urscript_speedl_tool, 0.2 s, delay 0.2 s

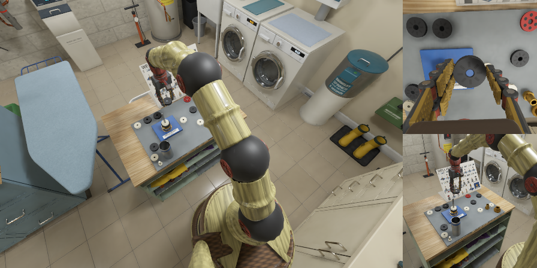R -200 733 649, 0 100 2, 82 -1 58, 52. Camera 1732, 0 87 49, 100 0 0

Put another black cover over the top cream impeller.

speedl(in_tool([-0.107, -0.122, -0.003, 0.00, 0.00, 0.00]), a=5)
rq_move(172)
